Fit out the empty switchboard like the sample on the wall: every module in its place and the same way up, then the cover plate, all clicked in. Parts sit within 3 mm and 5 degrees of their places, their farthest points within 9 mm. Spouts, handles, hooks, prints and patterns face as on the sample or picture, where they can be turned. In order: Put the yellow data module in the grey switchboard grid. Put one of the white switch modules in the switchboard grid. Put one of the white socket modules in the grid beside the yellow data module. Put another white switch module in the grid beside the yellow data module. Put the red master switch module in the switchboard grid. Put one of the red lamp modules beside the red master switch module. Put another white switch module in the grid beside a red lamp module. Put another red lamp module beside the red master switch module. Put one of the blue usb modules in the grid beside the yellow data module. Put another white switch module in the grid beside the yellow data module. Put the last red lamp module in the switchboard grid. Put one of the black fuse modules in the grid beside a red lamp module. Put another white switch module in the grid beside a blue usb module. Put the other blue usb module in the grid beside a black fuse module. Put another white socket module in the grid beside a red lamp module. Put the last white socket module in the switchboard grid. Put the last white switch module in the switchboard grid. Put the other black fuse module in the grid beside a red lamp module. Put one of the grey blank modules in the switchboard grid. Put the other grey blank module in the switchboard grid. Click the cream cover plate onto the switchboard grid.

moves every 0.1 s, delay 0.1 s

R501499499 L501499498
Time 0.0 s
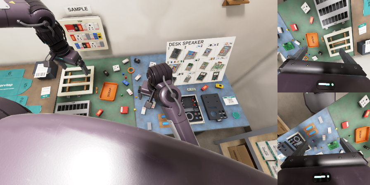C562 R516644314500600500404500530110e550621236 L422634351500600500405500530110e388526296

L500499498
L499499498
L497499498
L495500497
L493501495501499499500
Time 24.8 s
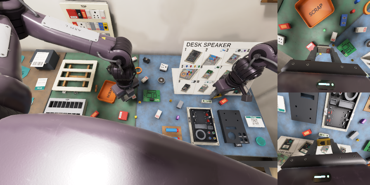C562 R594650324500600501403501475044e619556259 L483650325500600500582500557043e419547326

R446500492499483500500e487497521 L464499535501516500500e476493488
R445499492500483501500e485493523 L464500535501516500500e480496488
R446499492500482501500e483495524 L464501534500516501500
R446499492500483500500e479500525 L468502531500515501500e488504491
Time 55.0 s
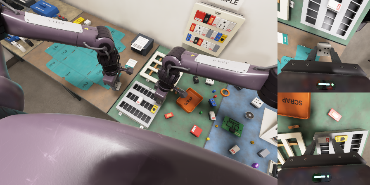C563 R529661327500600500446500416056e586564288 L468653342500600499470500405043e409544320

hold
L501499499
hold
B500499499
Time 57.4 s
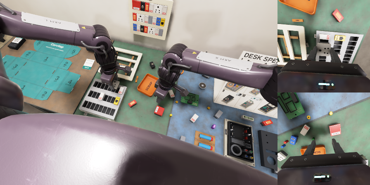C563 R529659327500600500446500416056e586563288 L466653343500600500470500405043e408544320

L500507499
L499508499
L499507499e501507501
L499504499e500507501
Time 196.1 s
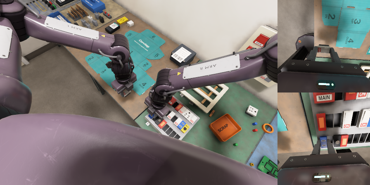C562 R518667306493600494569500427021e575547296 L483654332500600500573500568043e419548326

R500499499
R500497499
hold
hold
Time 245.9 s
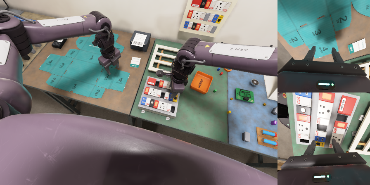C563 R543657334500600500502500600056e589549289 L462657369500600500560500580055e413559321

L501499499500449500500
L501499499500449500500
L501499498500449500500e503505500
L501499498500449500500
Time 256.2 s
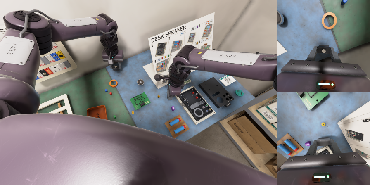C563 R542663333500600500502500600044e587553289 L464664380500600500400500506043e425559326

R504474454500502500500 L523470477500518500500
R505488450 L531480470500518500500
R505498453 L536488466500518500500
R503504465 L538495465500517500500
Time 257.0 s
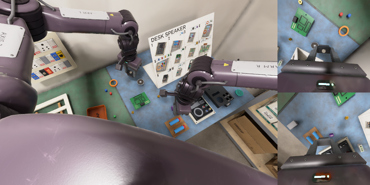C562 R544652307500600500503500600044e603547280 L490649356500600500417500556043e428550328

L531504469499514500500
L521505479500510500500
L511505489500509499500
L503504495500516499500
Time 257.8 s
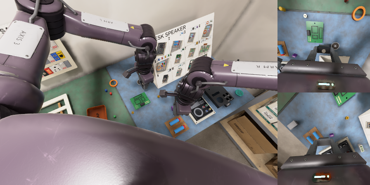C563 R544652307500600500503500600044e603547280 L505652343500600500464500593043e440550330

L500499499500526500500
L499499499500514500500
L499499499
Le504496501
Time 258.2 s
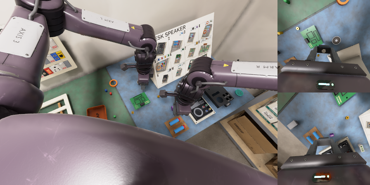C562 R544652307500600500503500600044e602547280 L505652343500600500504500600043e440548331

hold
hold
hold
hold
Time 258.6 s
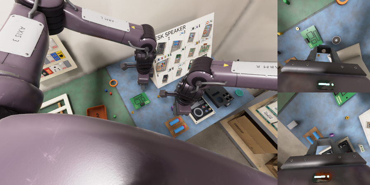C562 R544652307500600500503500600044e602547280 L505652343500600500504500600043e441546331

L499500499
L498500499
hold
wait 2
B497500502
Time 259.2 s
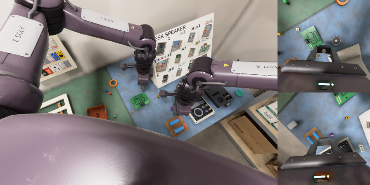C563 R544652307500600500503500600044e603547280 L504652343500600500504500600043e441547331

B488501507
B475502514
B463502521
B453503528
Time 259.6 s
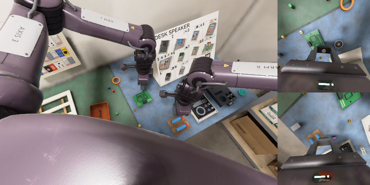C563 R543653305499600499503501600044e602547278 L503653341500600499504501600043e441546330

L498498496 B445503533
B439503535
R500500500500501500500 B438503536
B439503536
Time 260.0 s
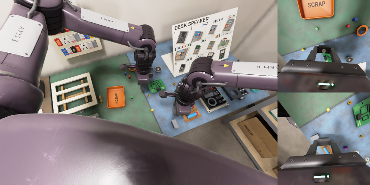C563 R544652306500600500504500600044e605547281 L504652342500600500504500600043e444546334

B442503534
B448503530
B457502526
B468502520
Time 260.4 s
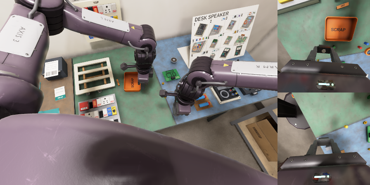C562 R544652307500600500504500600044e605547282 L505652343500600500504500600043e443547334

B480502512
B492502505
B496507507
B492519518
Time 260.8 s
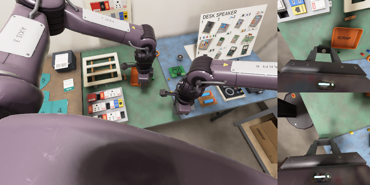C562 R544652308500600500504500600044e603547281 L505652344500600500504500600043e442547332

B485532531
R491496496 B479543541
B475550547
B474552549
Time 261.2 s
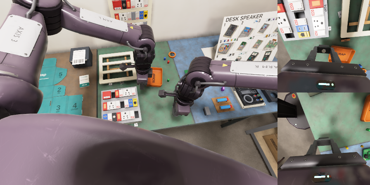C563 R542652306499600500504500600044e604547278 L502652342500600500504500600043e443546331

B475550547
B478543541
B483534533
B489522522
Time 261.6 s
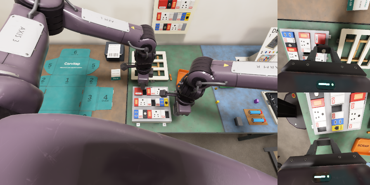C563 R545652306500600500504500600044e607547278 L505652343501600499504501600043e446547331

B495509510
hold
hold
hold
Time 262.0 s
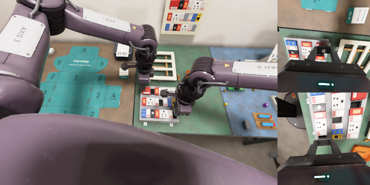C562 R545652307500600500504500600044e605547280 L506652343500600500504500600043e443547331

hold
hold
hold
hold
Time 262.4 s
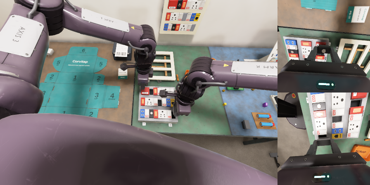C563 R544652306500600500504500600044e603547280 L504652343500600500504500600043e441547331

hold
hold
R501504497 L502499497
R501507496 L503499495
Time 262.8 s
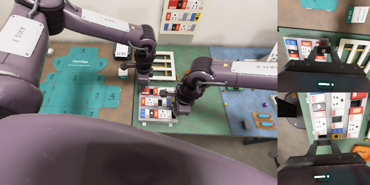C563 R544653307500600500504500600044e602547280 L504652343500600500504500600043e440547331

R501508496 L502499495
R501507496
hold
hold
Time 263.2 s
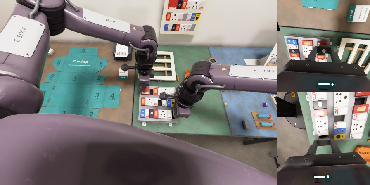C562 R545656305500600500504500600044e603549280 L505652342500600500504500600043e441547331

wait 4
R499499499
hold
hold
hold
R500507499
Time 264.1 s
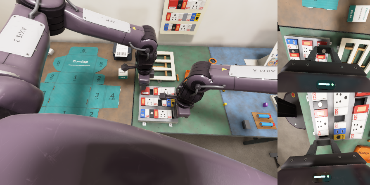C563 R544656305500600500504500600044e603549280 L505652342500600500504500600043e441547331

R500513498
R500512498
R500509499
R500507499
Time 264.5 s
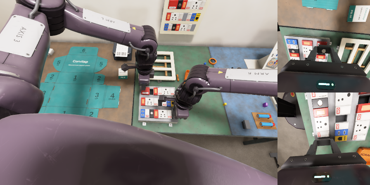C563 R544661305500600500504500600044e602552280 L505652342500600500504500600043e441547331

R500506499
R500507499
R500509499
R500512499
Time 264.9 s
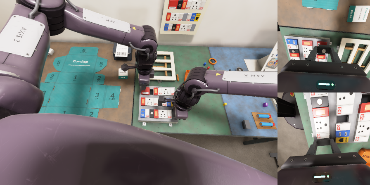C562 R545664305500600500504500600044e602554280 L505652342500600500504500600043e441547331

R500512499
R501513499
R501512499
R501513498
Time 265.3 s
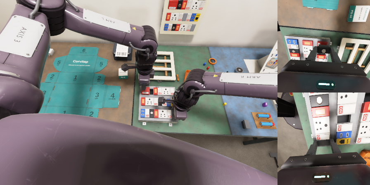C562 R545666306500600500504500600044e601555282 L505652342500600500504500600043e442547332

R501512498 L500500501
R501505498
R501499498
R500498498
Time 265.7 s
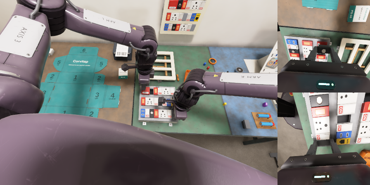C562 R545666306500600500504500600044e601555281 L505653342500600499504501600043e442547331

hold
R500497499
hold
R500497499500500500512
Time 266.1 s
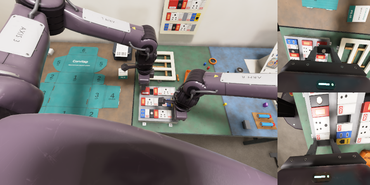C563 R544666305500600500504500600044e601555280 L505652342500600500504500600043e441547331

hold
hold
hold
hold
R500500498
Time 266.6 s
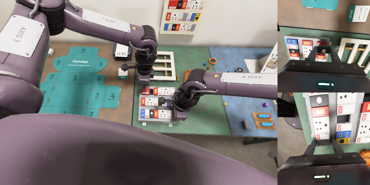C563 R544665305500600500504500600056e601555280 L505652342500600500504500600043e441547331

hold
R500500499
hold
hold
R500491499 L505501498
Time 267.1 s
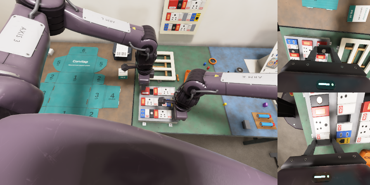C563 R545665305500600500504500600056e601555280 L505652342500600500504500600043e441547331

R502483499 L512503496
R515481500 L521506495501500500500
R527483499 L526507494501501500500
R526490499 L522506494
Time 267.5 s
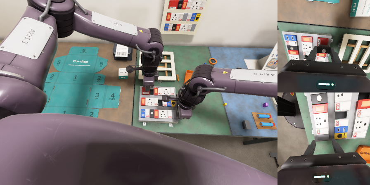C563 R549659305500600500504500600056e605551278 L512655340500600500504500600043e447549331

R519497499 L514503496
R508500499 L505501498
hold
L498500499
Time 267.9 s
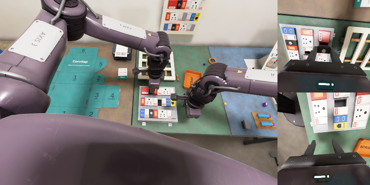C562 R555658305499600500504500600056e609549273 L517656339500600500505500600043e452551331

R499499499
L499501499
L499506499
L498511499
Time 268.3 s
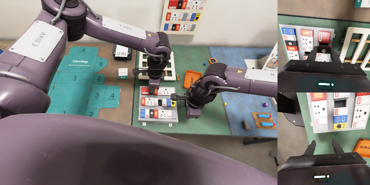C562 R556657305500600500504500600056e609549273 L517657339500600500505500600043e453551331

L498511499
L499508499
L499506499
L499506500
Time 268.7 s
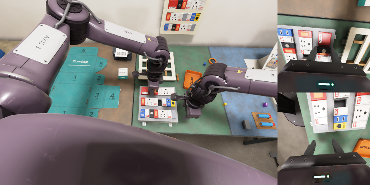C563 R556657305500600500504500600056e609549273 L517661339500600500505500600043e453554330

L499507500
L499509499
L499512500e507505499
L499515500
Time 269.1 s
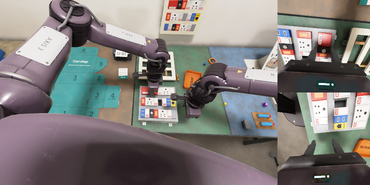C562 R556657306500600500504500600056e610549274 L517664340500600500505500600043e454556331

L499514500
L499516500
hold
L499511500
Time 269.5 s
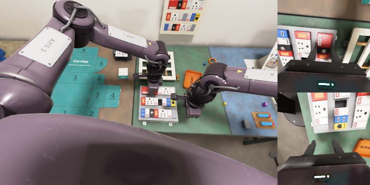C562 R556657306500600500504500600056e610549275 L517666341500600500505500600043e456556331

L499505499
L499498499
L499497499
hold
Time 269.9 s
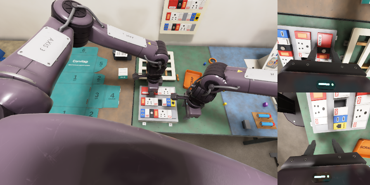C562 R556657306500600500504500600056e609549273 L516666339500600500505500600043e455556330

hold
hold
L500497500500500500512
hold
hold
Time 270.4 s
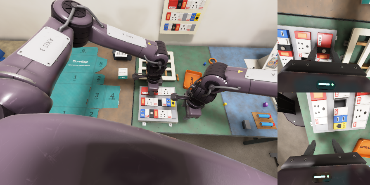C563 R556657305500600500504500600056e609548273 L516666339500600500505500600043e455556330

hold
hold
hold
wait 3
R504496498500503500500 L499491498
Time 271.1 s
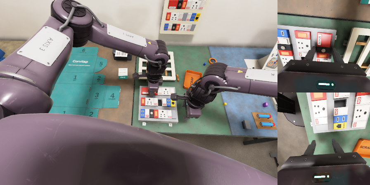C562 R556657305500600500504500600056e609548273 L517665340500600500504500600055e455556330

R511493497500506500500 L499482498
R525492496501510500500 L499480499
R538494494501514500500 L499484499
R546496492500516500500e520493470 L500491499
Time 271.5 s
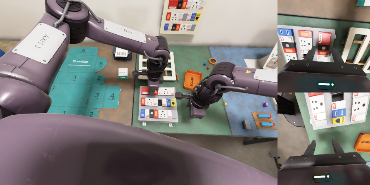C563 R559655305500600500510500599056e614547268 L517660339500600500505500600055e453553330

R550498492499516500500
R550499493500516500500
R549499492500516499500
R549499492500516499500
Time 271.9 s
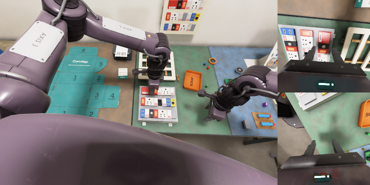C562 R583654302499600500537500593056e622545253 L516657339500600500504500600055e452552331

R549499492500516500500e510507470
R549499492500516500500
R549500491500516499500
R550499492500516499500
